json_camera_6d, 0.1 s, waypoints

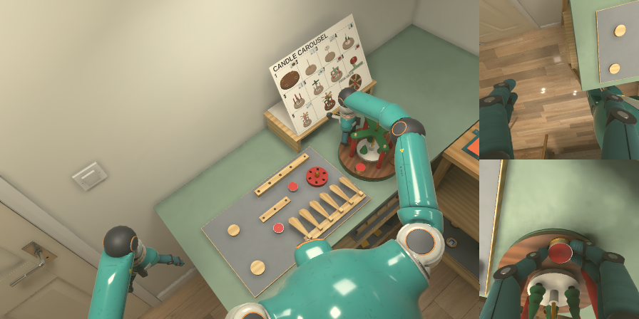R 435 -83 1494, 21 58 78, 41 -78 47, 33, tips 0 -25 146, 12 25 147, -12 25 148. L -233 313 1014, 13 56 82, 92 -38 11, 126, tips 0 75 145, 12 -74 147, -12 -74 147. Base. Camera 1286, -14 -56 -82
{"right": {"position": [0.435, -0.083, 1.494], "rotation": [-0.885, -0.224, 0.408, 0.413, -0.782, 0.466], "gripper": 0.033, "thumb": [0.000, -0.025, 0.146], "index": [0.012, 0.025, 0.147], "middle": [-0.012, 0.025, 0.148]}, "left": {"position": [-0.233, 0.313, 1.014], "rotation": [-0.378, -0.738, 0.559, 0.916, -0.384, 0.113], "gripper": 0.126, "thumb": [0.000, 0.075, 0.145], "index": [0.012, -0.074, 0.147], "middle": [-0.012, -0.074, 0.147]}, "base": [0.000, 0.000, 0.000]}

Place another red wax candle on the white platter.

{"right": {"position": [0.435, -0.085, 1.492], "rotation": [-0.885, -0.224, 0.408, 0.413, -0.782, 0.466], "gripper": 0.039, "thumb": [0.000, -0.028, 0.146], "index": [0.012, 0.029, 0.147], "middle": [-0.012, 0.030, 0.148]}, "left": {"position": [-0.233, 0.313, 1.014], "rotation": [-0.377, -0.734, 0.565, 0.915, -0.388, 0.107], "gripper": 0.126, "thumb": [0.000, 0.075, 0.145], "index": [0.012, -0.074, 0.147], "middle": [-0.012, -0.074, 0.147]}, "base": [0.000, 0.000, 0.001]}
